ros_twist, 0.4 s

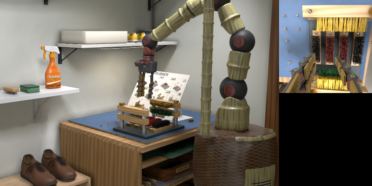R 408 288 202, 5 6 -100, -90 -44 -7, 47. Base. Camera -1406 1107 541, 91 -39 -17, -40 -92 1

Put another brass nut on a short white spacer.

twist: {linear: {x: 0.016, y: -0.213, z: -0.007}, angular: {x: 0.01, y: -0.09, z: 0.90}}
gripper: {position: 0.047}
cmd_vel: {linear: {x: 0.000, y: 0.000}, angular: {z: 0.000}}
